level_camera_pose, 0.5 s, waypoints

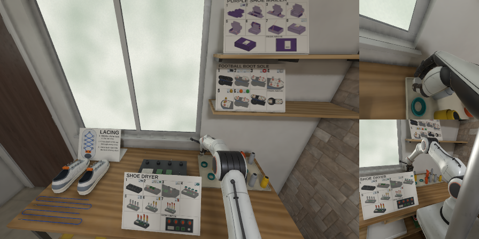R 197 779 872, -14 98 15, 50 -6 87, 22, tips 22 45 177, 34 86 178, 9 90 179, -14 57 87, -30 57 78. Base. Camera 853, 0 46 89, 100 0 0
R549695468486598515550494587022t500500500i500500500m500500500r500500500l500500500 B500500500

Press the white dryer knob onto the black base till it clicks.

R534681452484598508520495598007t501519495i499493498m500489496r500502494l500502495
